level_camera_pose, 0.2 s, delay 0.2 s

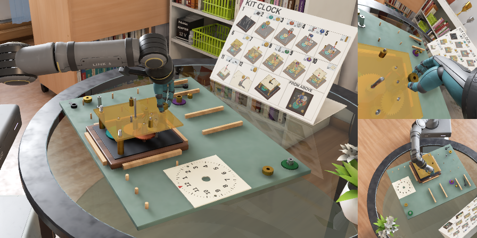R -23 548 1049, 0 100 -1, 33 0 94, 21, tips 13 21 104, 20 55 105, 5 54 105. Base. Camera 649, 1 49 87, 100 -3 0
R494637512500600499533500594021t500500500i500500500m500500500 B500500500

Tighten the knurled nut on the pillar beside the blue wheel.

R494637513499600500589501545004t502519495i499492498m500492498
